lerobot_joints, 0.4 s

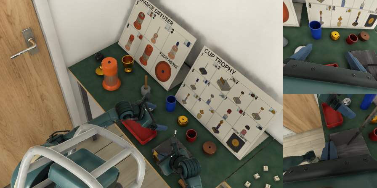R joints 28 16 -40 110 -129 78 -20, 427 35 845, 19 67 -72, 96 -28 0, 3. L joints 28 29 -28 101 -142 63 2, 577 154 837, 64 -37 -68, -50 -87 0, 110. Torso joints 346. Base. Camera -76 -254 2021, 48 37 -80, 61 -79 0
{"right_j1.pos": 28.2, "right_j2.pos": 16.5, "right_j3.pos": -39.6, "right_j4.pos": 110.4, "right_j5.pos": -129.2, "right_j6.pos": 78.1, "right_j7.pos": -20.4, "right_grip.pos": 2, "left_j1.pos": 28.1, "left_j2.pos": 29.1, "left_j3.pos": -28.1, "left_j4.pos": 100.8, "left_j5.pos": -141.6, "left_j6.pos": 63.3, "left_j7.pos": 2.0, "left_grip.pos": 100, "t1.pos": 345.7, "forward.pos": 0.0, "left.pos": 0.0, "turn_left.pos": 0.0}

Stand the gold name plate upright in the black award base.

{"right_j1.pos": 27.7, "right_j2.pos": 16.7, "right_j3.pos": -39.9, "right_j4.pos": 110.0, "right_j5.pos": -129.4, "right_j6.pos": 77.3, "right_j7.pos": -20.9, "right_grip.pos": 0, "left_j1.pos": 28.1, "left_j2.pos": 29.1, "left_j3.pos": -28.1, "left_j4.pos": 100.8, "left_j5.pos": -141.6, "left_j6.pos": 63.3, "left_j7.pos": 2.0, "left_grip.pos": 100, "t1.pos": 345.7, "forward.pos": -0.1, "left.pos": 0.2, "turn_left.pos": 0.0}
